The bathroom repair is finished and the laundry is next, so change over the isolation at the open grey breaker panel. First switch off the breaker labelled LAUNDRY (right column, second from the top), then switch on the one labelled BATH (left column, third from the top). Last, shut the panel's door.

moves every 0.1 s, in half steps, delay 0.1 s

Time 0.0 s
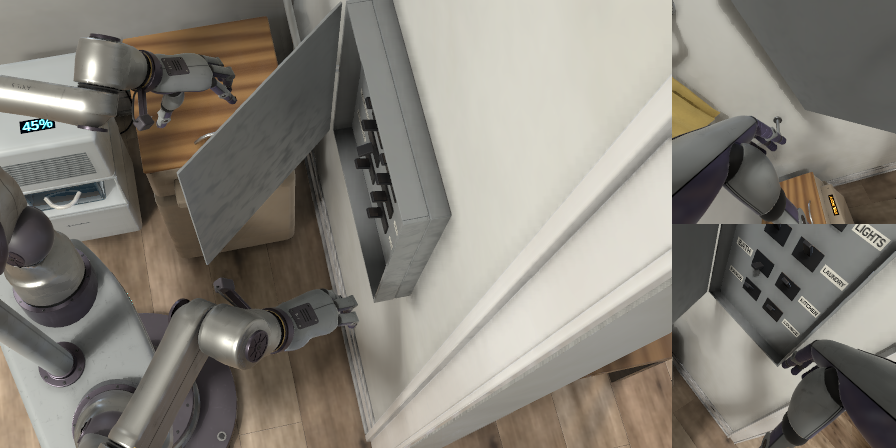C571 R507838328500600500588500547105t516488636i528615637m506616638r482616634 L458838422500600500411501454106t517512636i528385637m506384638r482384634

hold
Rt508504502i500504499m500501500
Rt541529501i502517492m500512499r500505499
Rt563562485i503527485m500527494r498516494
Rt554589463i504537472m500542482r497526488
Rt510594449i503526478m500539477r496535477
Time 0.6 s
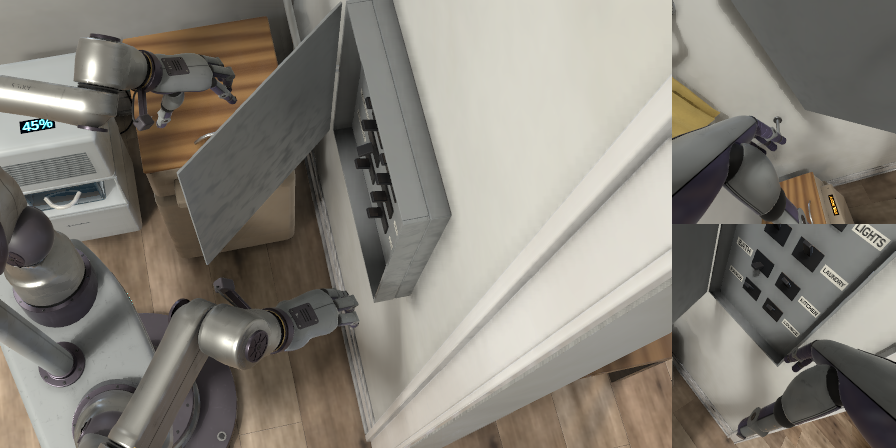C571 R507838328500600500588500547098t558515636i530631630m506629637r482622632 L458838422500600500411501454106t517512636i528385637m506384638r482384634

Rt483565461m500522484r497527480
Rt478533481m500509491r499511491
Rt488510495i500502498m500501499r500501499
Rt495496507i499492508m500477517r501488510
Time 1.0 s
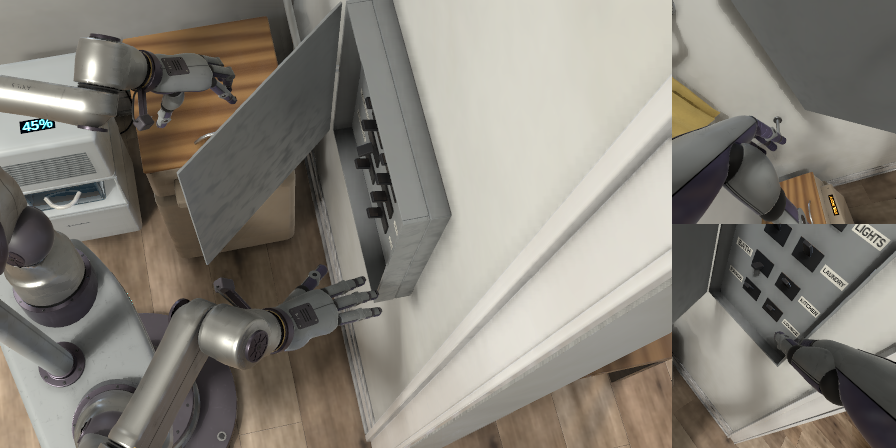C571 R507838328500600500588500547036t569609584i533657608m506666615r478657610 L458838422500600500411501454106t517512636i528385637m505384638r482384634

Rt490488515i498486514m500414525r506440525
Rt482481517i497475521m500373485r510390500
Rt473482512i497478515m500394450r509391464
Rt482488505r505434449
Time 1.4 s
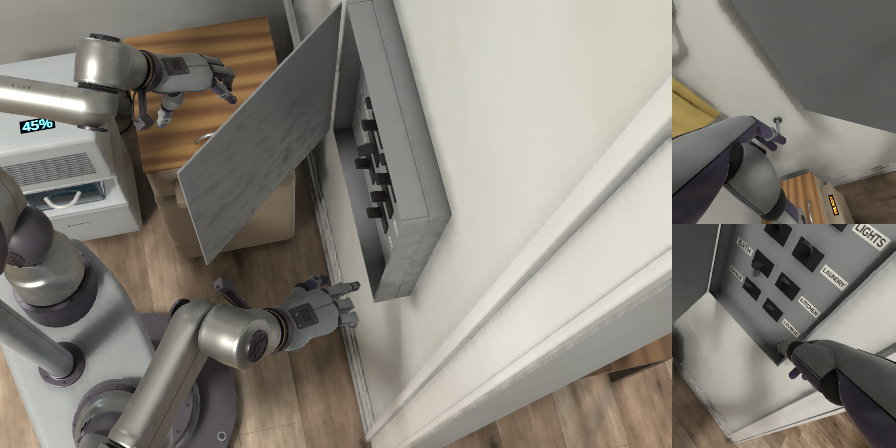C571 R507838328500600500588500547000t555599599i531642622m506580639r485592636 L458838422500600500411501454106t517512636i528385637m505384638r482384634

Rt491493501i499493503r501477461
Ri499495502m500497490
Rr500498490
R500496500497498497500
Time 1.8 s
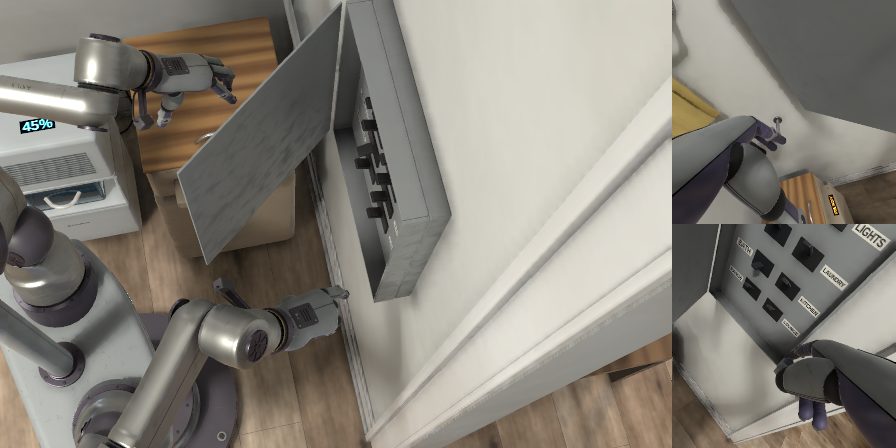C571 R507838328500600500588500547000t536587603i530626631m505528586r489526581 L458838422500600500411501454106t517512636i528385637m506384638r482384634

R500492503495494494500t500499500m500500499
R501484507491488487500
R502476509487482479500
R501472510485478476500
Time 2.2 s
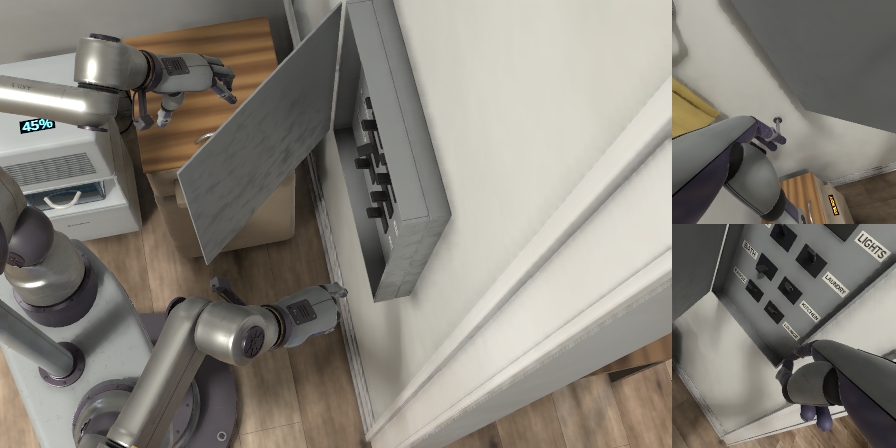C571 R508836329505600496586497551000t536586603i529624632m506527583r489525577 L458838422500600500411501454106t517512636i528385637m506384638r482384634

R502470511483478475500
R504468510483480475500
R504468510482478476500
R504468510482478476500
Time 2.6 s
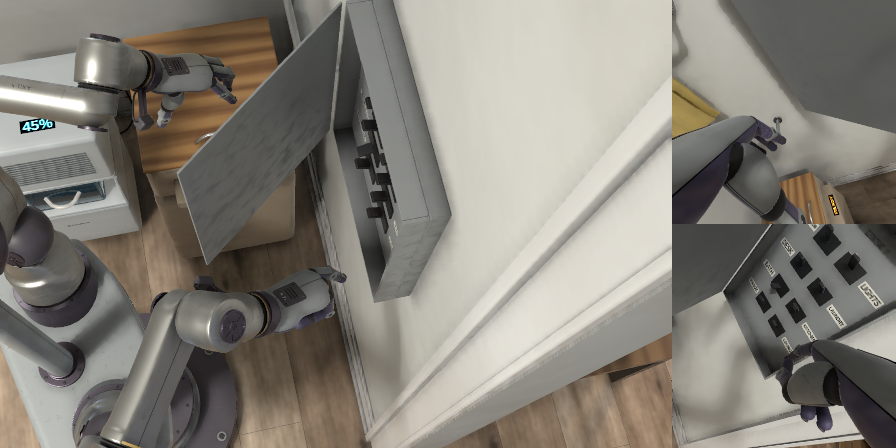C571 R509829331526596487575489565000t536586603i529624632m506527583r489525577 L458838422500600500411501454106t517512636i528385637m506384638r482384634

R505468512483478475500
R505466512483478475500
R505466512483478475500
R506464513483476475500
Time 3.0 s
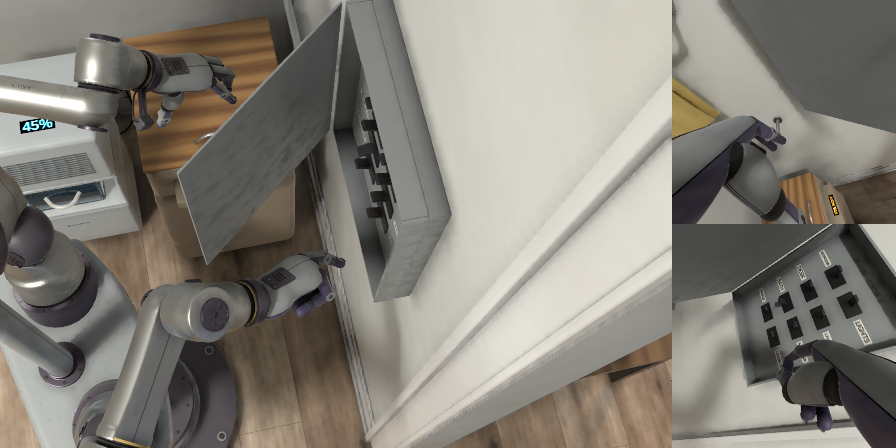C571 R511821333546587481560485578000t536586603i529624632m505527583r489525577 L458838422500600500411501454106t517512636i528385637m506384638r482384634

R506464513483478475500
R507464515483478475500
R509464516482478473500
R509464516483478475500
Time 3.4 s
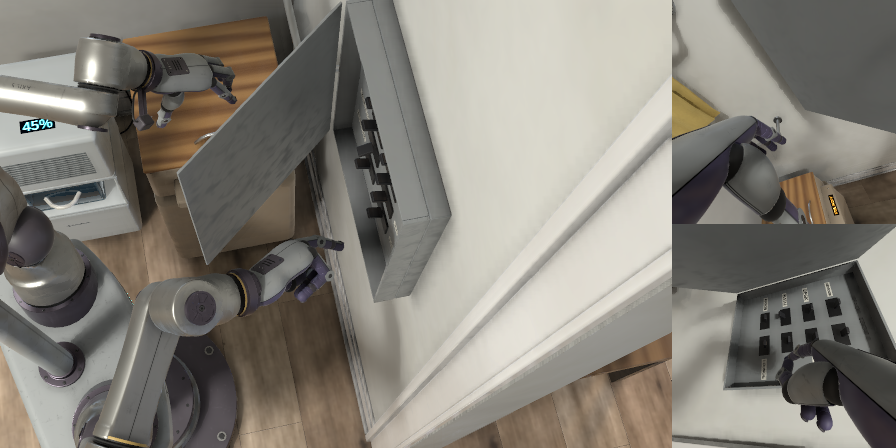C571 R512814335563575480545486588000t536586603i529624632m505527583r489525577 L458838422500600500411501454106t517512636i528385637m505384638r482384634

R510462518483478475500
R512462516483478475500
R511462519483476475500
R513462521483476475500
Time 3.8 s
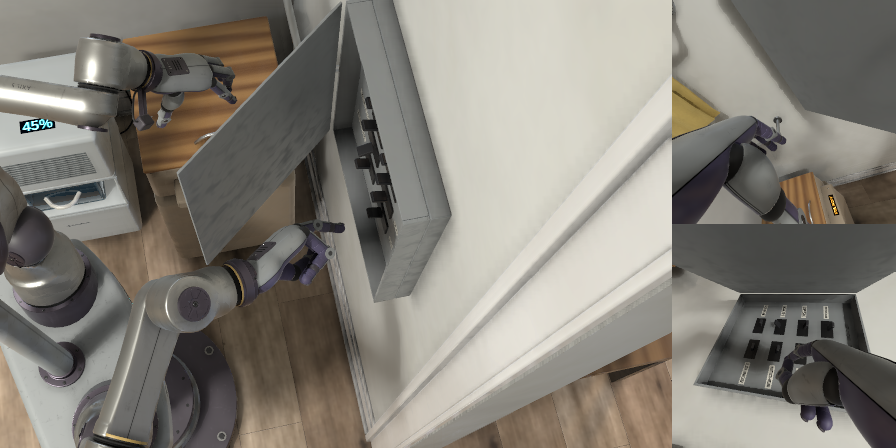C571 R515804340581556484525491596000t536586603i529624632m506527583r489525577 L458838422500600500411501454106t517512636i528385637m505384638r482384634

R516462521483478475500
R517464522482478473500
R519464526482478473500
R521468527483478475500
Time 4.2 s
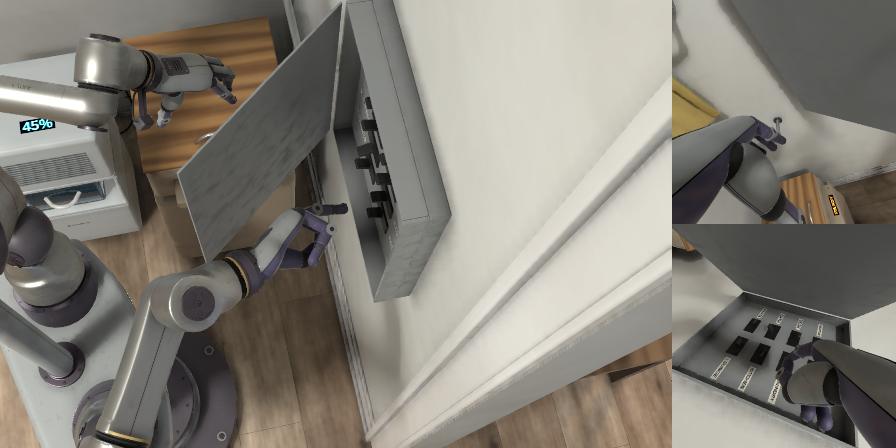C571 R519795345592537493507501600000t536586603i529624632m505527583r489525577 L458838422500600500411501454106t517512636i528385637m505384638r482384634

R522470526485480476500
R522476523487482479500
R519484518490486485500
R512492511495492491500
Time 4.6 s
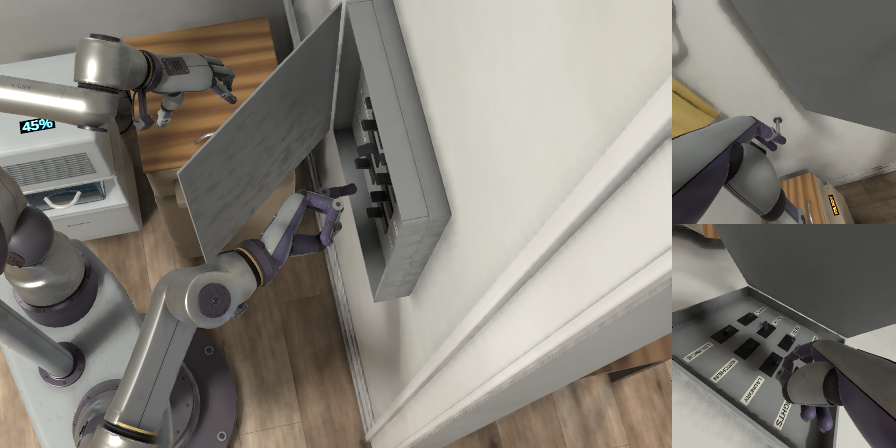C571 R524787351598520504493513599000t536586603i529624632m505527583r489525577 L458838422500600500411501454106t517512636i528385637m506384638r482384634

R511498509
hold
R504500502
hold
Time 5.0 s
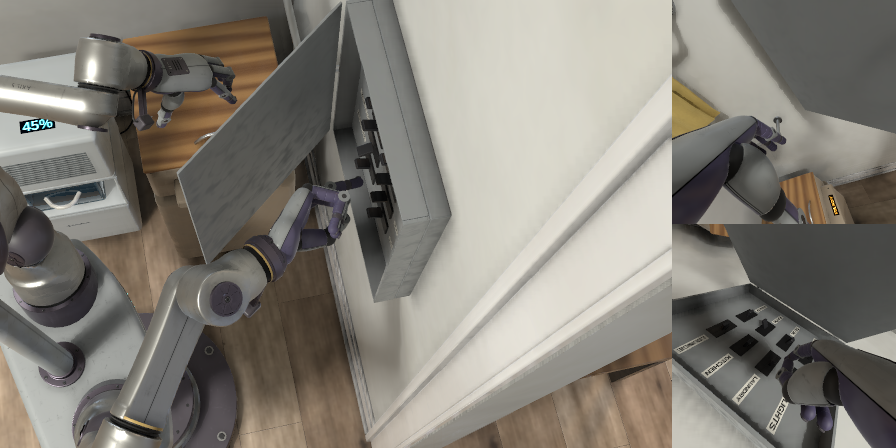C571 R526786353598517507490516598000t536586603i529624632m505527583r489525577 L458838422500600500411501454106t517512636i528385637m506384638r482384634

hold
hold
R508500503
R518500508498500501500
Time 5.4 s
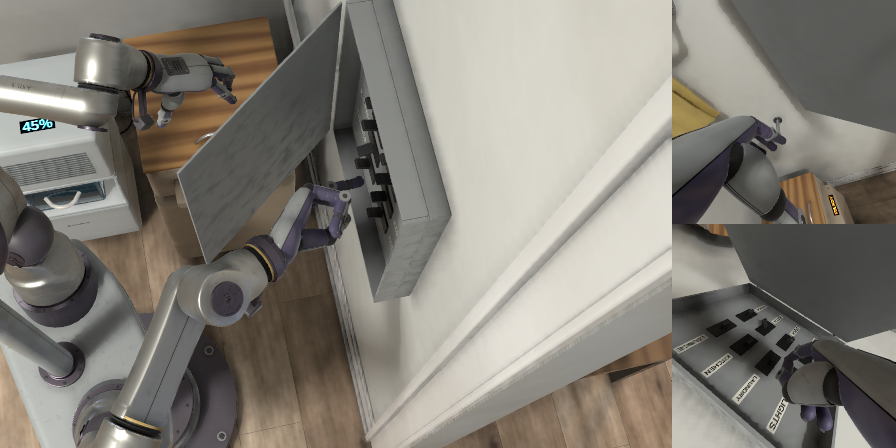C571 R527786353598516507490516598000t536586603i529624632m505527583r489525577 L458838422500600500411501454106t517512636i528385637m506384638r482384634

R523500512
R526500512
R525502510499500498500
R521506509
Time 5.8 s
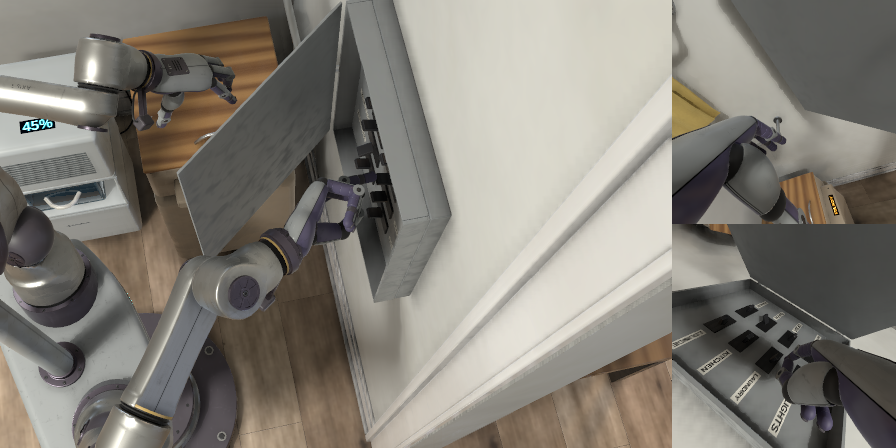C571 R532787356598517507490516598000t536586603i529624632m506527583r489525577 L458838422500600500411501454106t517512636i528385637m505384638r482384634

R514512507
R505518503
R502522499
R500524500i500499501
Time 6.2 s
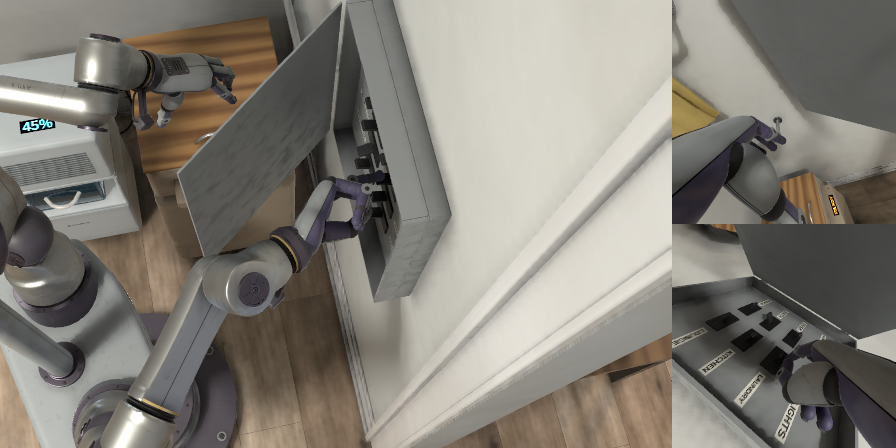C571 R534789357598517507490517598000t536586603i529624632m505527583r489525577 L458838422500600500411501454106t517512636i528385637m505384638r482384634

R501524502i500498501
R500520500i500499501
R500514500i500501500
hold
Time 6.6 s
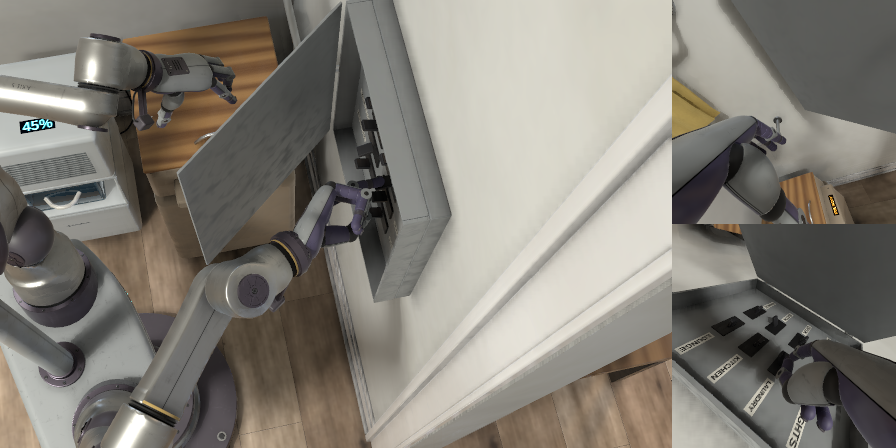C571 R535794357598517507490517598000t536586603i529623633m505527583r489525577 L458838422500600500411501454106t517512636i528385637m505384638r482384634

hold
Ri500502499
R497500500
R487500498
R475502495
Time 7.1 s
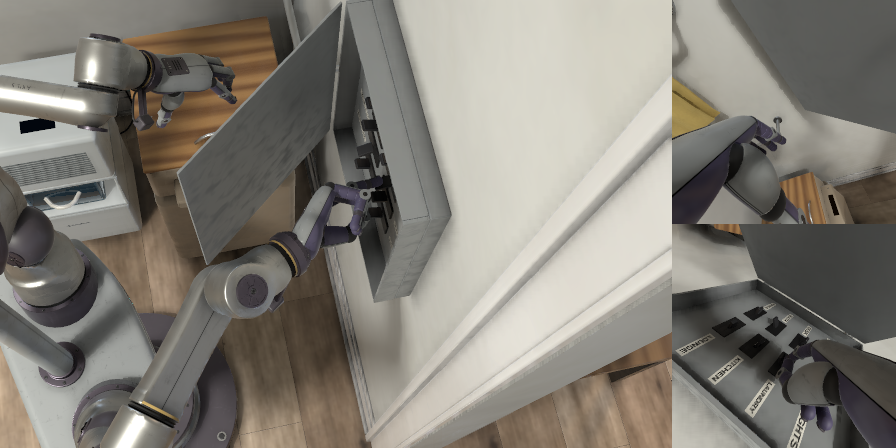C571 R534794357598517507490517598000t536586603i529624633m506527583r489525577 L458838422500600500411501454106t517512636i528385637m505384638r482384634

R461510497
R453526504i500499500
R463550521
R480572538501500502500
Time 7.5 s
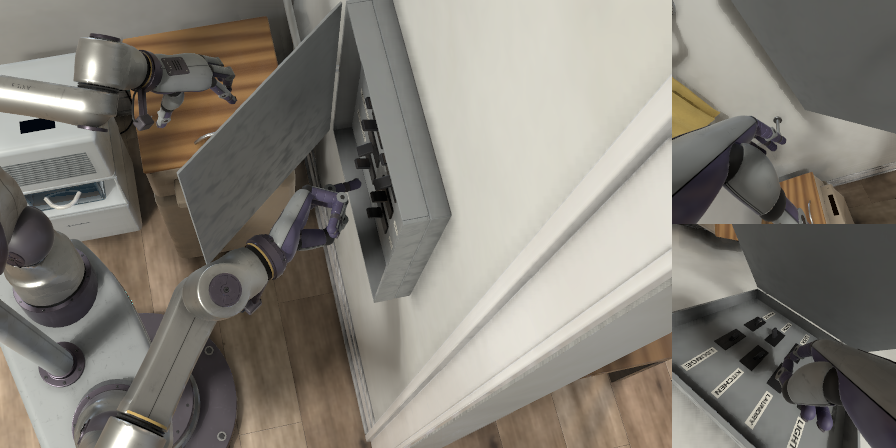C571 R525798357598516507490517598000t536586603i529624633m505527583r489525577 L458838422500600500411501454106t517512636i528385637m505384638r482384634

R488574542
R492566536
R493560535
R495552531
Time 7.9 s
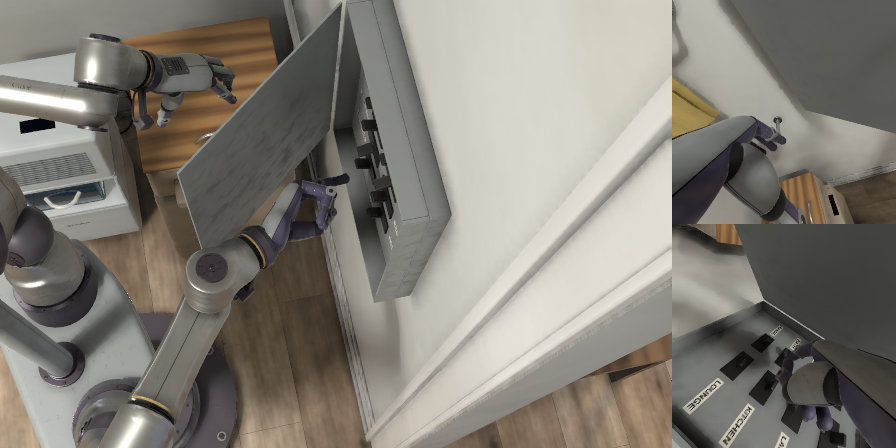C571 R523813366598517507490516598000t536586603i529624633m506527583r489525577 L458838422500600500411501454106t517512636i528385637m506384638r482384634

R503542531
R513530534
R520516533
R525506529
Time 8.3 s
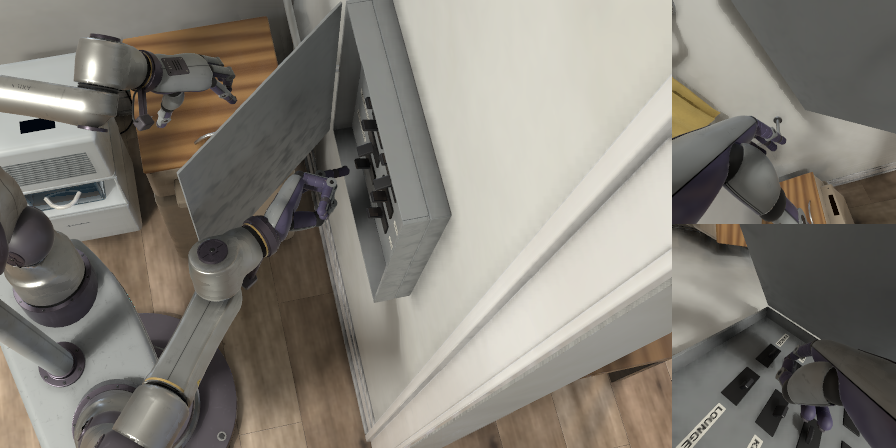C571 R524822373598517507490516598000t536586603i529624633m505527583r489525577 L458838422500600500411501454106t517512636i528385637m506384638r482384634

R525498523
R521496521
R516490515
R509482511
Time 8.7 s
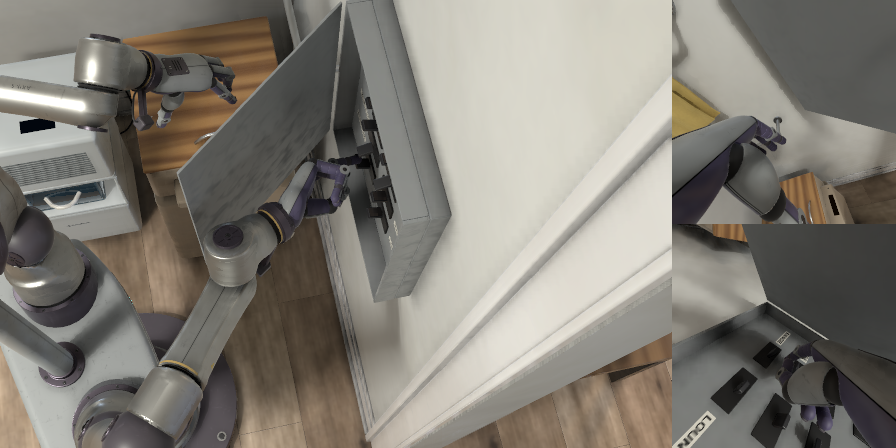C571 R529821378598517507490516598000t536586603i529624633m506527583r489525577 L458838422500600500411501454106t517512636i528385637m505384638r482384634

R504476505
R501474502
R500472500
R501476502
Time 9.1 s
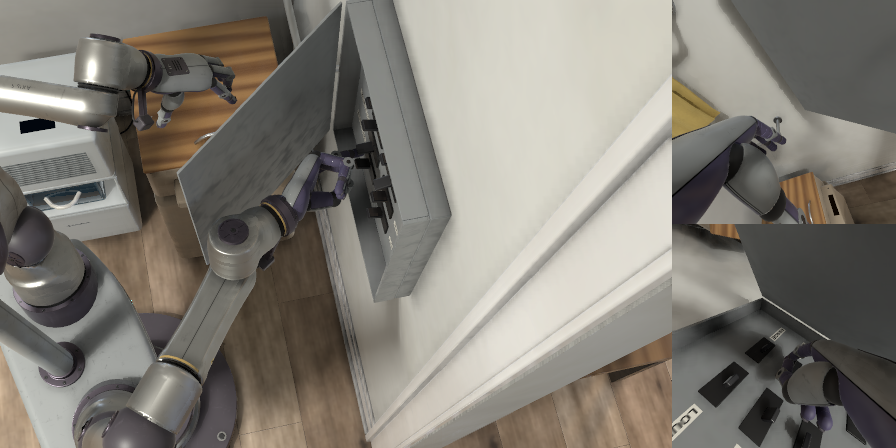C571 R530817379598517508490517598000t536586603i529624632m506527583r489525577 L458838422500600500411501454106t517512636i528385637m505384638r482384634

hold
hold
R499500498
hold
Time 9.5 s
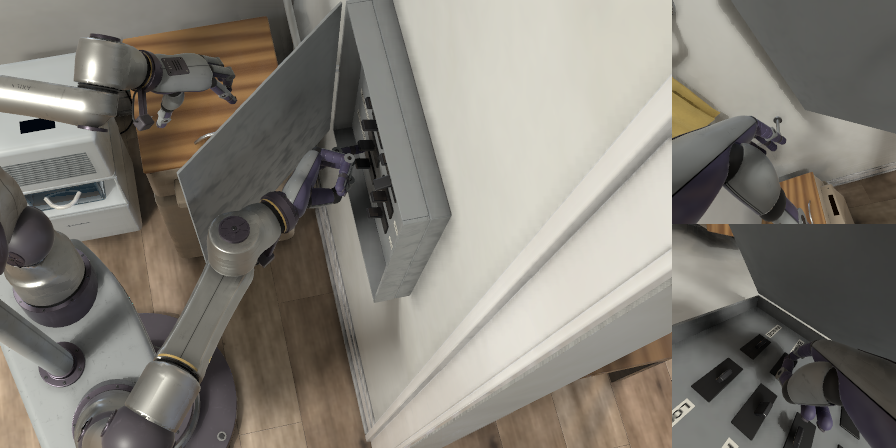C571 R530814379598517507490516598000t536586603i529624632m506527583r489525577 L458838422500600500411501454106t517512636i528385637m506384638r482384634

R499500498
R492500488501502502500 L500496494499502498500
R481500474503504503500 L500492487500504497500
R465502454505506506500 L497488479500506494500
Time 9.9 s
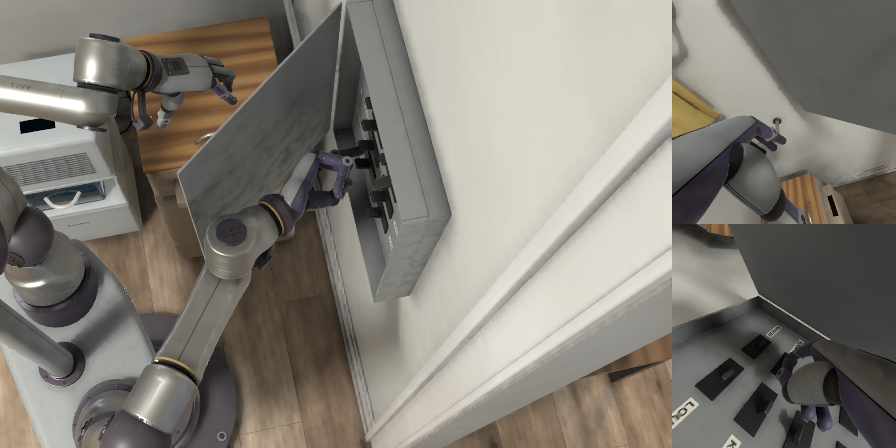C571 R529814378598518507490516598000t536586603i529624632m506527583r489525577 L458837421501600500411501455106t517512636i528385637m506384638r482384634

R454504434507508508500 L497482469498508491500
R451504418506510510500 L495476457496510490500
R454506410506510513500 L495472449498514489500
R465506401509510513500 L496468443497516487500
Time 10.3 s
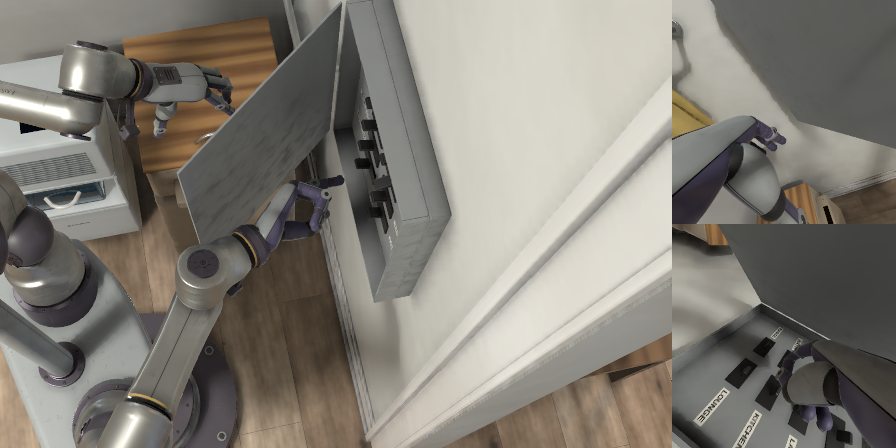C571 R519815362597524502496510599000t536586603i529624632m506527583r489525577 L458833413508600499408507461106t517512636i528385637m505384638r482384634

R480508401509512513500 L497468444495516485500
R489508396507512515500 L497468442495516485500
R493506397506512513500 L497468444495516485500
R493506395508512512500 L498468443497516487500
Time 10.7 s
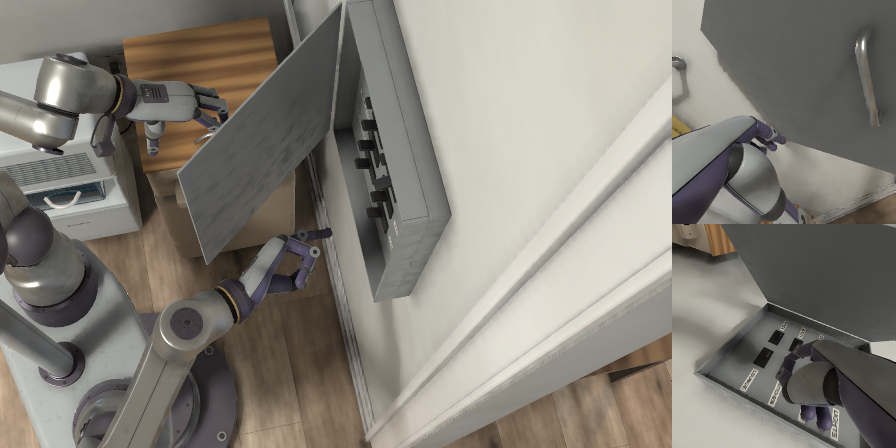C571 R515817342595532497502505600000t536586603i529624632m506527583r489525577 L457826402517598496406515471106t517512636i528385637m506384638r482384634

R495506399508512512500 L498472449497514487500
R494504402508510512500 L499476456496512490500
R494504413508510512500 L500480466496510493500
R498504433505508509500 L499486474498508494500
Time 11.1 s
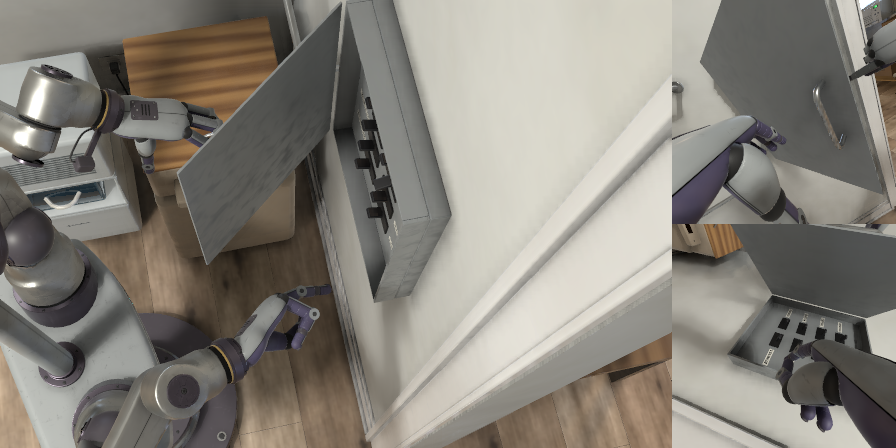C571 R513818317591541492510498599000t536586603i529624632m506527583r489525577 L457819389526596491405524482106t517512636i528385637m505384638r482384634

R499502459502506506500 L498492486499504496500
R499500480 L501496492
hold
R500500500
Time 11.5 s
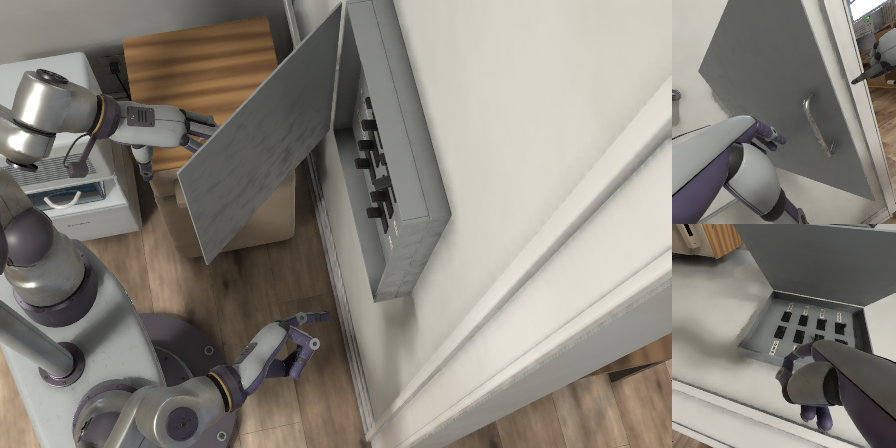C571 R513819309589545489513496599000t536586603i529624632m506527583r489525577 L457818386528595490405527484106t517512636i528385637m505384638r482384634

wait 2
L508500493499502498500
L515500484500502497500
L525502473503502497500
L532502467502504496500
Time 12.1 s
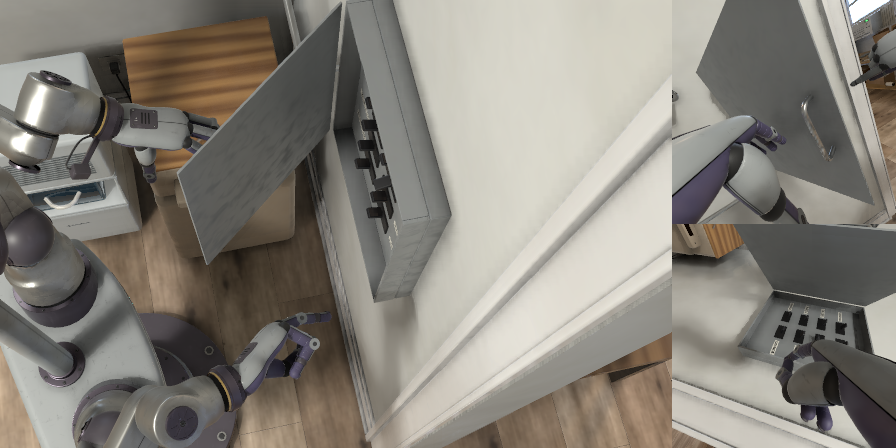C571 R513819309589545489514497599000t536586603i529624632m505527583r489525577 L459818385529595489405527485106t517512636i528385637m505384638r482384634

L545504461503504495500
L554504459503504495500
L566506457502504493500
L575506459503506492500
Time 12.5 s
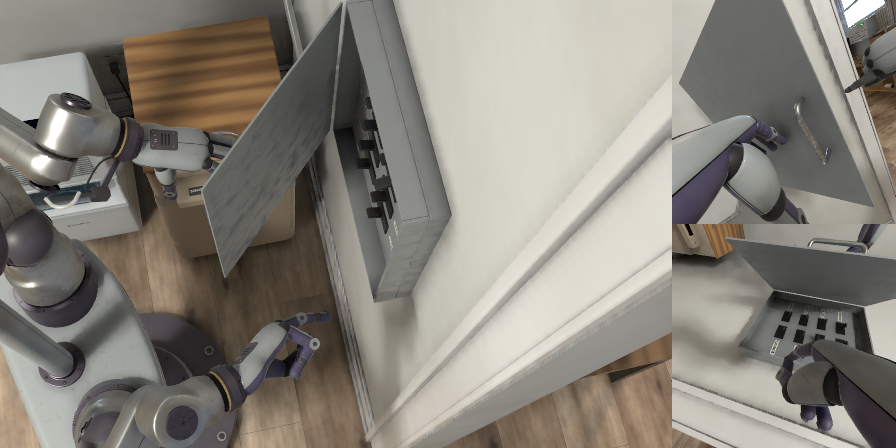C571 R513819309589545489514497599000t536586603i529624632m505527583r489525577 L469818377532594491406531488106t517512636i528385637m505384638r482384634

L581504465505506490500
L583504473505506490500
L578504480503504492500
L570506489502504493500
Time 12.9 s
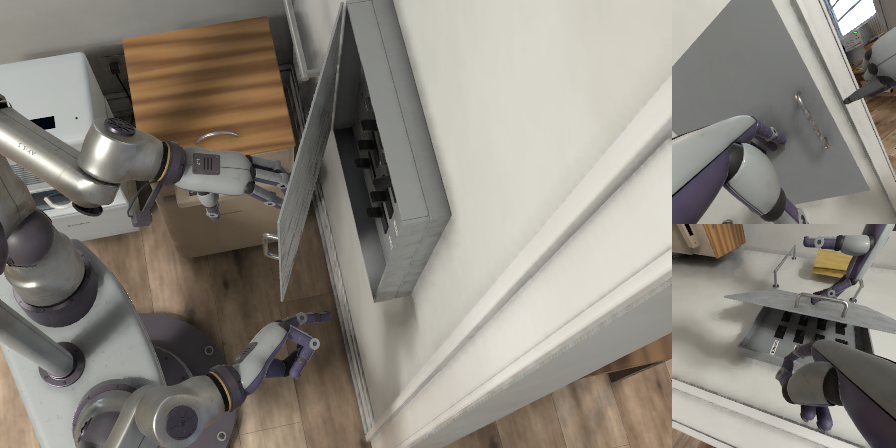C571 R513819309589545489514497599000t536586603i529624632m506527583r489525577 L487819369537593493407537493106t517512636i528385637m505384638r482384634

L560504496502504493500
L551502498502504493500
L543502500502502493500
L537502503500502494500
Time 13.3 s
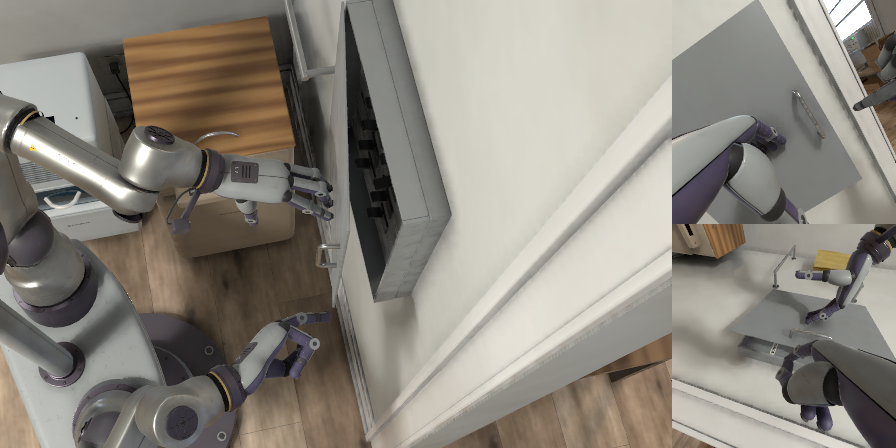C571 R513819309589545489514497599000t536586603i529624632m505527583r489525577 L500820367541591493409541497106t517512636i528385637m506384638r482384634

L531502502502502496500
L525502505
L518500503500502497500
L514500504
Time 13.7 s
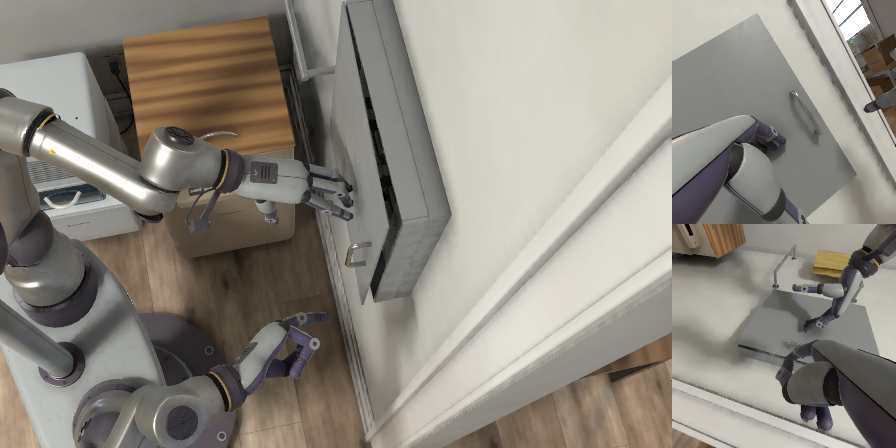C571 R513819309589545489514497599000t536586603i529624632m505527583r489525577 L508820368543590494410543499106t517512636i528385637m505384638r482384634

L508500501
hold
hold
hold
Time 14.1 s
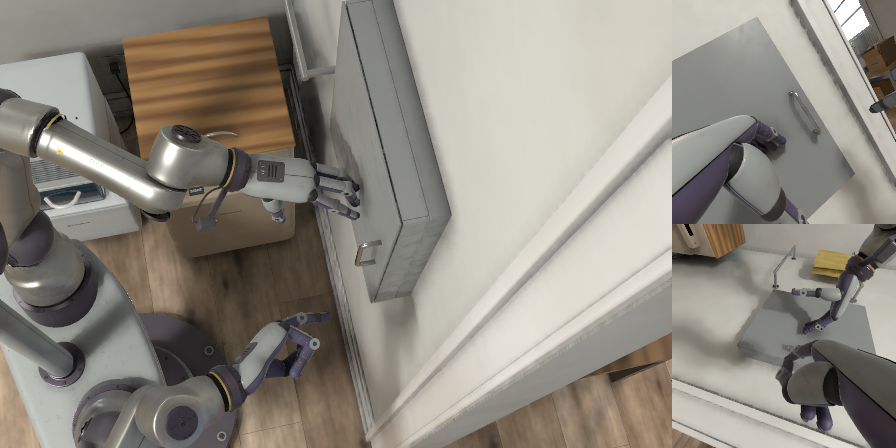C571 R513819309589545489514497599000t536586603i529624632m506527583r489525577 L510820368544590493410544499106t517512636i528385637m506384638r482384634

L481500506
L457500511
L428498517
L407500525
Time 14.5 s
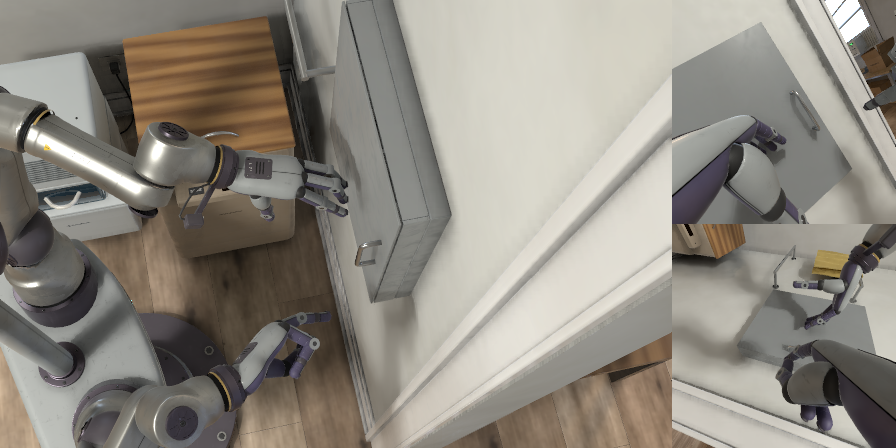C571 R513819309589545489514497599000t536586603i529624632m506527583r489525577 L503820370544590493410544499106t517512636i528385637m505384638r482384634

L397500528
L403502523
L421500518501500502500
L446500515
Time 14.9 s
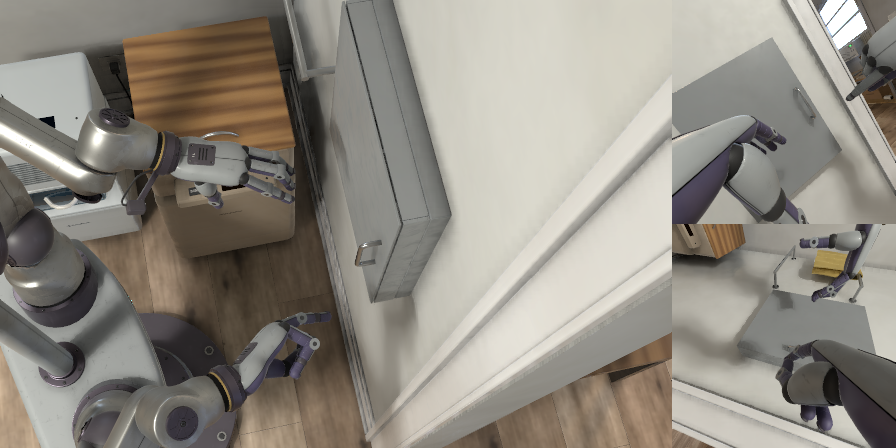C571 R513819309589545489514497599000t536586603i529624632m506527583r489525577 L482820375545589493411545499106t517512636i528385637m506384638r482384634

L474502507
hold
hold
hold
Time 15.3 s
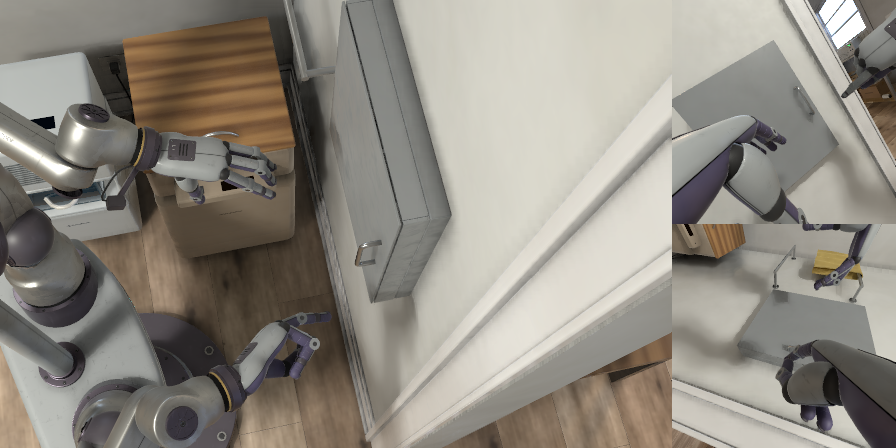C571 R513819309589545489514497599000t536586603i529624632m506527583r489525577 L477821376544589494410544499106t517512636i528385637m506384638r482384634

hold
hold
hold
hold
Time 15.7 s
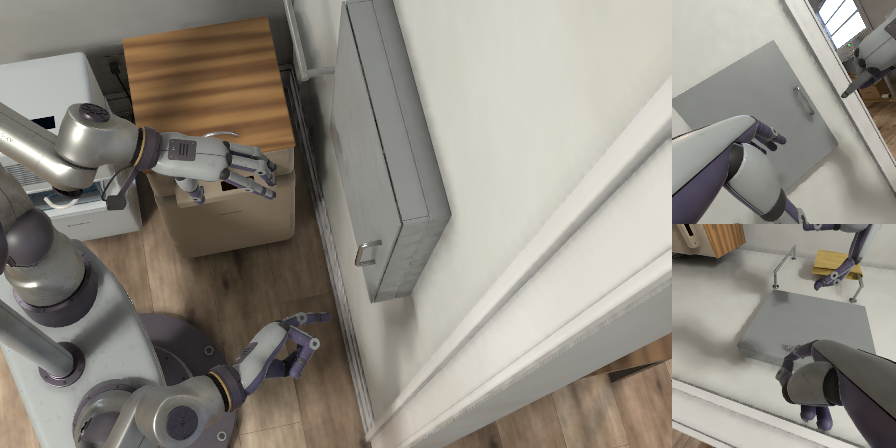C571 R513819309589545489514497599000t536586603i529624632m505527583r489525577 L477821376544590494410544499106t517512636i528385637m506384638r482384634

hold
hold
hold
hold
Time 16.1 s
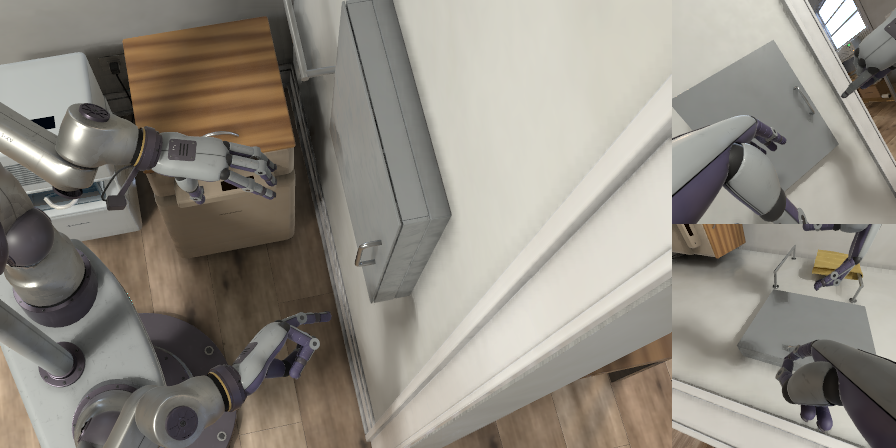C571 R513819309589545489514497599000t536586603i529624632m506527583r489525577 L477821376544590494410544499106t517512636i528385637m505384638r482384634

done
